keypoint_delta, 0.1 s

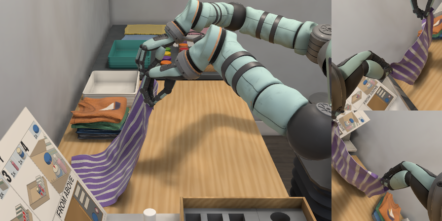R -51 384 1154, -25 97 -7, -93 -26 -25, 0, tips 16 40 102, 18 48 105, 3 43 103. L -26 384 937, -25 96 7, 93 26 -27, 0, tips 14 -42 101, 18 -45 105, 5 -42 103. Base. Camera 662, 0 40 92, 100 0 0

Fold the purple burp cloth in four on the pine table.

R494478498483496493484493492t502527483i498477488m501494496 L505478495481496501481493499t504477486i498523488m499507496 B500500500
